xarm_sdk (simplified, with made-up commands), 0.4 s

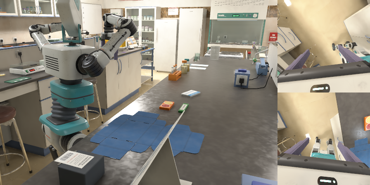R 370 48 295, 0 0 -100, 0 -100 0, 128. L 339 422 246, 0 0 -100, 0 -100 0, 128. Base. Camera -616 -1304 544, 65 70 -29, 73 -68 0
right.set_servo_cartesian([369.7, 48.1, 295.0, -180.0, 0.0, 0.0])
right.set_gripper_position(850)
left.set_servo_cartesian([338.7, 422.0, 246.0, -180.0, -0.1, 0.1])
left.set_gripper_position(850)
base.move(0.0, 0.0, 0.0)

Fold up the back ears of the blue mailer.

right.set_servo_cartesian([369.8, 47.8, 295.0, -180.0, 0.0, 0.0])
left.set_servo_cartesian([339.1, 421.0, 246.1, -180.0, -0.1, 0.1])
base.move(-1.1, 0.0, -5.1)
